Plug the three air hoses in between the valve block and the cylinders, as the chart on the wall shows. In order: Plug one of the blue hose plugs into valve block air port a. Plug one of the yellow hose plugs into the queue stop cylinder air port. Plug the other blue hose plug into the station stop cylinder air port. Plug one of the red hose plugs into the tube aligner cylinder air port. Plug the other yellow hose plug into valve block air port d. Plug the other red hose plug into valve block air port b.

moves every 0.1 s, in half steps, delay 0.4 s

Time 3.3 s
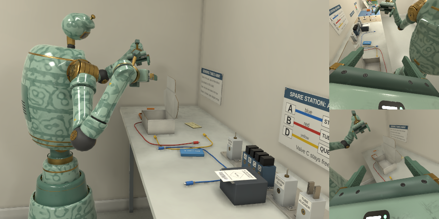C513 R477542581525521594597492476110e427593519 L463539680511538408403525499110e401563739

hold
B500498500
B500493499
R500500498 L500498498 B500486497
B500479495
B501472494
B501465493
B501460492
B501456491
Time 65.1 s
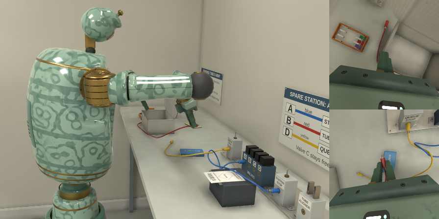C513 R534592571536592513532501405011e529536496 L477603691545586523545500411000e381567669

R510494424
R514494425500502500500
R515494425500504500500
R515496425
R517496426
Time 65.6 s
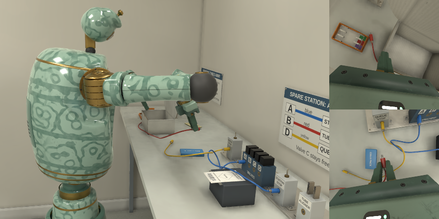C513 R534589548536593511530500405011e528534473 L477603691545586523545500411000e381567669

R517494428499502502500
R517494428
R519496428498502499500
R519496427498502499500
R522498423
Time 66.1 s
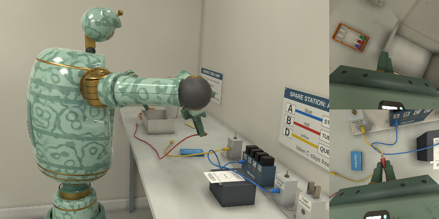C513 R539588527536593511528501404011e520534452 L477603691545586523545500411000e381567669

R525500420500504500500
R530500411
R534502403
R537504400500502500500
R539504401500504500500
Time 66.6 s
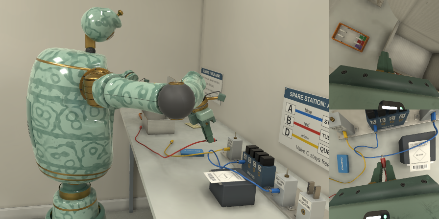C513 R544587507536593510527500404011e507536433 L477603691545586523545500411000e381567669

R541504401
R541506401498502499500
R541506401498504499500
R540506403
R541506401
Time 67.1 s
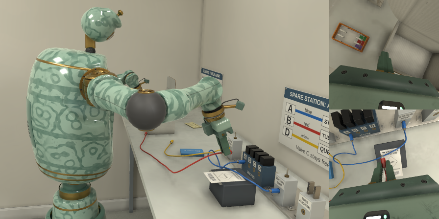C513 R553588480536593510524501403011e490539419 L477603691545586523545500411000e381567669

R540510403498502499500
R538522417498504499500
R538536434
R537548452
R536556466
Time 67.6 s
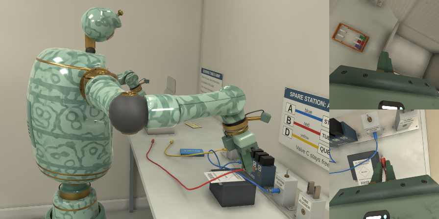C513 R564590452536593509522501403011e481540415 L477603691545586523545500411000e381567669

R532562473
R530562479500502500500
R526552488
R519538492
R509520496
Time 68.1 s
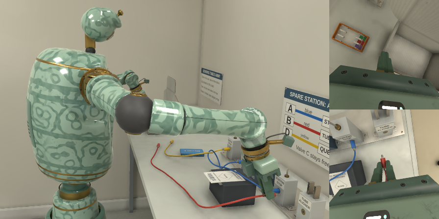C513 R574602437536593508521500402011e484541416 L477603691545586523545500411000e381567669

hold
R499500502
hold
hold
hold
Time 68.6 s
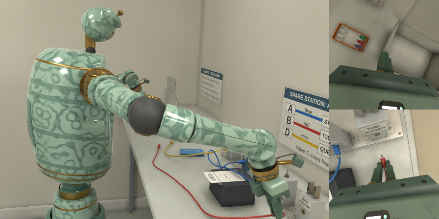C513 R579613433536593508520500402011e491543420 L477603691545586523545500411000e381567669

R499500502
R499500504
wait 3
R518498503
R538496506
R546496508
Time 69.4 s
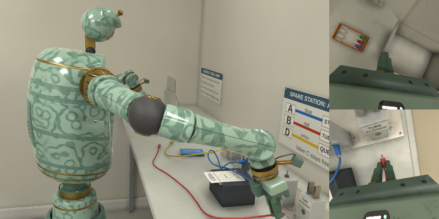C513 R579613434536593507520500402011e491543420 L477603691545586523545500411000e382567669

R544494507499500498500
R536496505
R527498507
R521498506
R517498505
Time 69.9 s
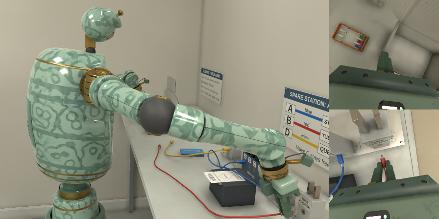C513 R587612435536593508520500402011e496544424 L477603691545586523545500411000e381567669

R515498504
R517498505
R515498504
hold
hold
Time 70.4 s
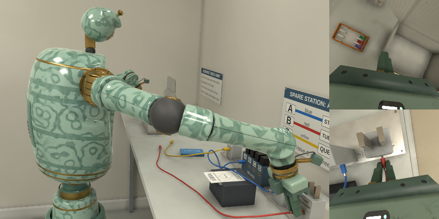C513 R593612436536593507520500402011e503545429 L477603691545586523545500411000e382567669

R519498507 L502506501
R526498511
R531498514
R531498514
hold
R530498512
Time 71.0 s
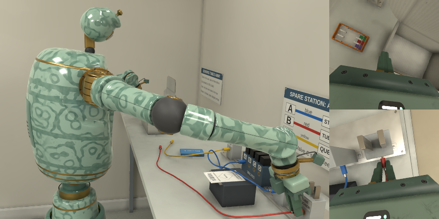C513 R593612437535593507520500402011e504545431 L477603691545586523545500411000e382568669

hold
hold
R513498505
R496498499
R494498500
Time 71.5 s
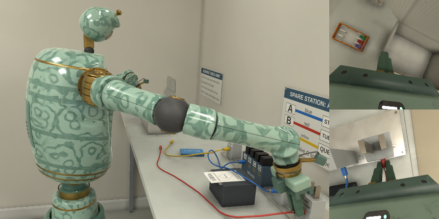C513 R594612437534594507520500402011e506545432 L477603691546586523545500411000e382568669

hold
hold
R499498502500500500500 B500500500
hold
hold
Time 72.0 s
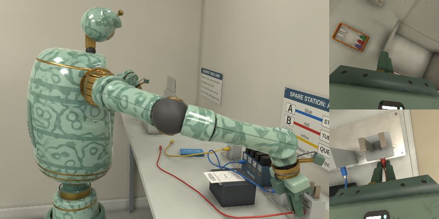C513 R594612437537593507520499402011e504545430 L477603691545586523545500411000e381567669

hold
R499498502500500500521 L496488499
R498494501 L493470496499502502510
R484472498502498501500 L490456491500504500508
R466448497 L485456486501504498507
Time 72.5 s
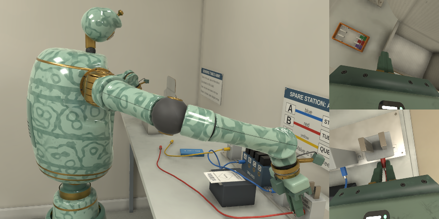C513 R594612437537593507520499402011e504545430 L477603691545586523545500411000e381567669

R443430512500494500500 L483456479501504498500
R426430536500490500500 L484460475501506498513
R429450572502486501500 L484460473501508498500
R440472602501482502500 L485460471500508500512
R451484615499480502500 L485462471500508500500
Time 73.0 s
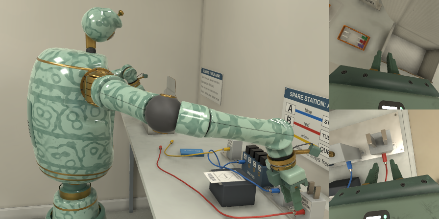C513 R589604437537593508521500402032e500543426 L474595689546586522543500410017e379564669

R451488620499478502500 L486462474501508498508
R449490621501478502500 L485468477501508498500
R449490621501480502500 L489474480500506500500
R451490621499480502500 L495486488
R452490620499480502500
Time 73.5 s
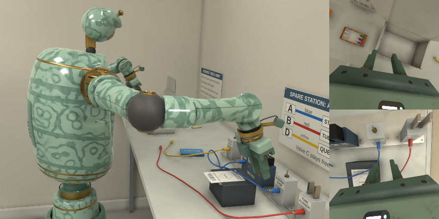C513 R573594461535593513536499407032e490540419 L470584681549585519537500407050e376563668

R450492619501478502500e547492535
R451492615501478502500
R450494617500478500500
R448500617500480500500
R448502617501480502500
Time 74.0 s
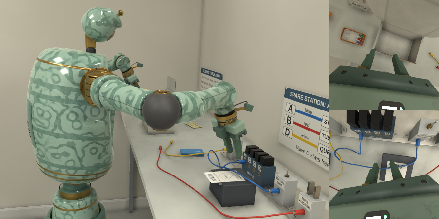C513 R562591490532593518551499414032e498541425 L468579678550585518533500406050e375562668

R446502616501478502500e557494580
R447506614500476500500
R447510614500478500500
R445512612500478500500
R445512612500478500500
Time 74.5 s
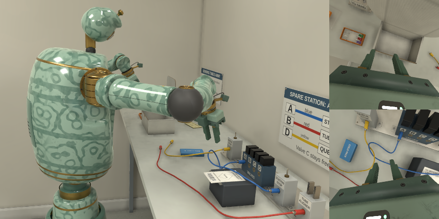C513 R547591526526593524568500427032e514540440 L468579678549585517533500406050e375562668

R445514612502478501500 L498498499
R445514612502478501500
R445514612500476500500
R445516612500476500500
R449518606502478501500
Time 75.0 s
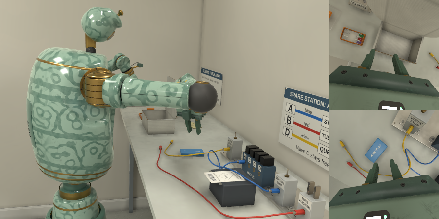C513 R532594557520594528582499443032e527540467 L468579678549585518534500406050e375562668

R455524598502480501500
R464538579500484500500
R475552562500486500500
R484560543502488501500
R491564533502492501500
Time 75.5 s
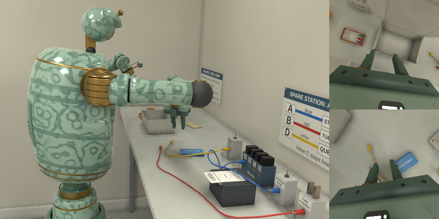C513 R518599587513594531592500462032e529543498 L468579678549585517534500406050e375562668

R496556524502494499500
R496542515502496499500
R498522508
hold
R502500499500500500500
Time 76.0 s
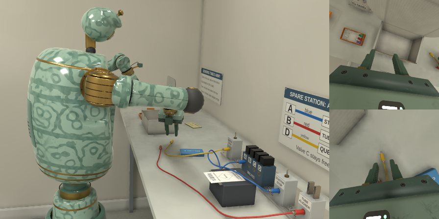C513 R512614602509594532596500472032e524552514 L468579678549585517533500406050e375562668

hold
hold
hold
hold
R501498498
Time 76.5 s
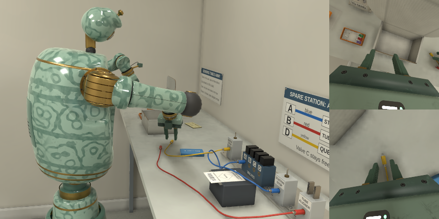C513 R512618603509594533596500473032e522556516 L468579678550585517533500406050e375562668

hold
R499498498
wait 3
R500502500
R501504504
R500506506500502500500
R500508508
R500508506
R499508504
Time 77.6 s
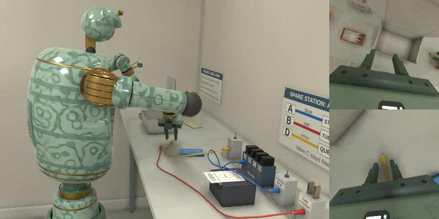C513 R512618603509594533596500473032e523556515 L468579678550585517533500406050e375562668

R500510500
R500510500
R500510500
R498510499
R499510498
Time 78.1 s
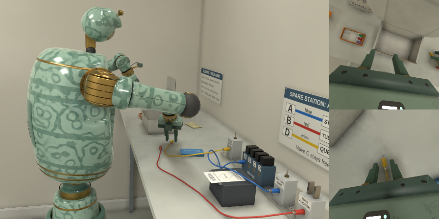C513 R512621605509594533596500473032e522557517 L468579678550585517533500406050e375562668

R499512498
R500512500
R500500500
hold
hold
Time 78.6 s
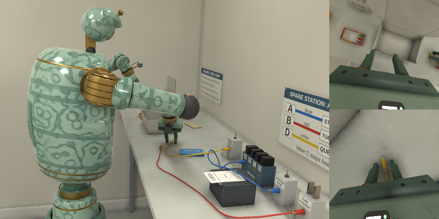C513 R512624605509594533596500473032e521559517 L468579678550585517533500406050e375562668

hold
hold
hold
R500498500500500500468
hold
hold
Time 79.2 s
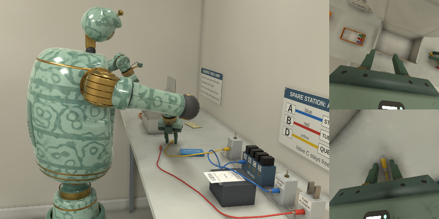C513 R512624605509594533596500472032e521559517 L468579678550585517533500406050e375562668

hold
hold
hold
R501470498500502500500
R502440494500504500500
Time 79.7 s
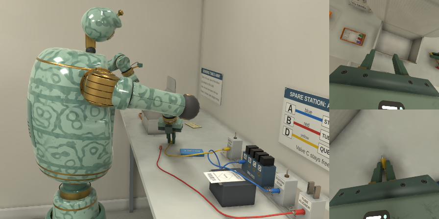C513 R513623605509594533596500472011e521559517 L468579678550585517533500406050e375562668

R504418485500510500500
R509408473500516500500
R518408457498522499500
R524418442498526499500
R532436426500532500500
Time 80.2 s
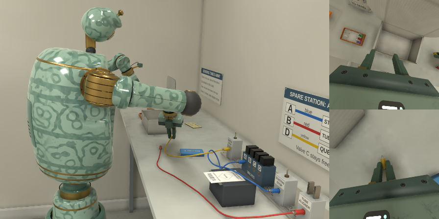C513 R513615604510594533595500470011e522555517 L468579678550585517533500406050e375562668

R538452413499538502500
R542460406499540502500
R542464406498538499500
R544470406498538499500
R546476405498536499500
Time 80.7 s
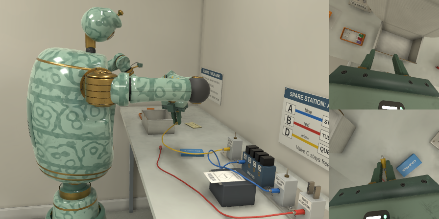C513 R519594589518594530585500448011e527541506 L468579678550585517533500406050e375562668

R547484403499532502500
R547492403499530502500
R549500403498528499500
R549506403498526499500
R549510403498524499500
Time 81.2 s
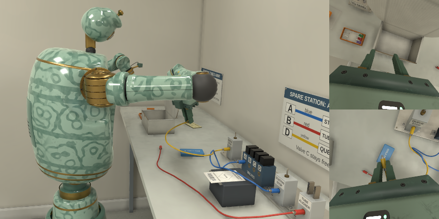C513 R530585564527594522563500422011e529535483 L468579678550585517533500406050e375562668

R548514405498524499500
R548514405500522500500
R548516407500522500500
R545520415500520500500
R543528423498518499500
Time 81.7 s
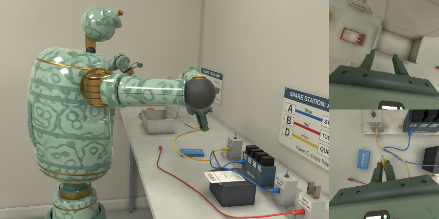C513 R543587537531594515542500409011e524536459 L468579678550585517533500406050e375562668

R537538438498512499500
R534548451500508500500
R529554462501506498500
R525554469501504498500
R521546477
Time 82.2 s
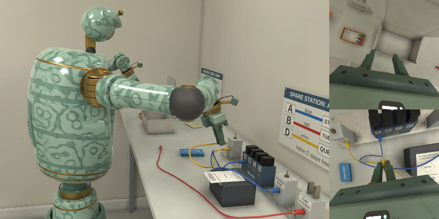C513 R556593514533594508524500403011e515539442 L468579678550585517533500406050e375562668

R515534481500502500500
R507518489
hold
hold
hold
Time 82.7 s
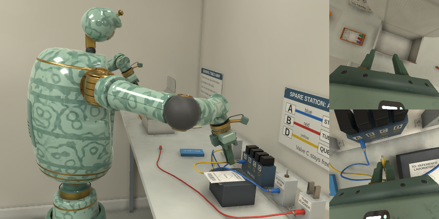C513 R563607505533594507520500402011e511545438 L468579678550585517533500406050e375562668

hold
R517506505
R537512510
R545514510
R545512504
R535510486
